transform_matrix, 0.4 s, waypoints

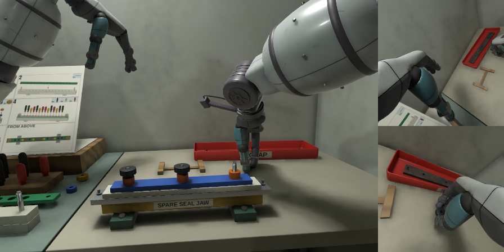R 837 15 20, 0 -1 -100, 100 9 0, 20, tips 21 36 153, 34 77 155, 9 77 154. L 676 360 313, 0 0 -100, -100 0 0, 119, tips 21 14 152, 30 -130 154, 6 -130 154. Base. Camera 231 -173 242, 83 53 -17, 53 -85 -3
right matrix: -0.086 0.996 0.001 0.837 0.996 0.086 -0.013 0.015 -0.013 0.000 -1.000 0.020; gripper: 0.020; thumb: 0.021 0.036 0.153; index: 0.034 0.077 0.155; middle: 0.009 0.077 0.154
left matrix: 0.000 -1.000 -0.001 0.676 -1.000 0.000 -0.001 0.360 0.001 0.001 -1.000 0.313; gripper: 0.119; thumb: 0.021 0.014 0.152; index: 0.030 -0.130 0.154; middle: 0.006 -0.130 0.154
base: 0.000 0.000 0.000

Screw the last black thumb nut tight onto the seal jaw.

right matrix: -0.087 0.996 -0.001 0.837 0.996 0.087 -0.014 0.015 -0.014 -0.002 -1.000 0.035; gripper: 0.005; thumb: 0.023 0.053 0.148; index: 0.032 0.067 0.152; middle: 0.009 0.071 0.151
left matrix: 0.000 -1.000 -0.001 0.676 -1.000 0.000 -0.001 0.360 0.001 0.001 -1.000 0.312
